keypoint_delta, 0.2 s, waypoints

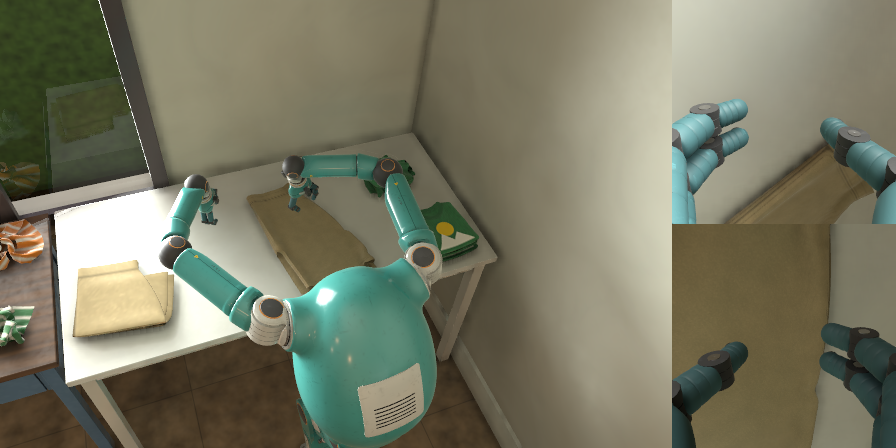R -58 1486 1375, 13 96 24, 65 -27 71, 52, tips 0 -35 145, 12 34 147, -12 34 147. L -377 1513 1347, 6 92 38, 11 -38 92, 52, tips 0 35 146, 12 -34 147, -12 -34 147. Base. Camera 1608, 3 76 65, 100 -4 0

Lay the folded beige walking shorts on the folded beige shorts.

R505495502490500491508504486t500500500i500500500m500500500 L515499490500499504499502495t500500500i500500500 B500500500
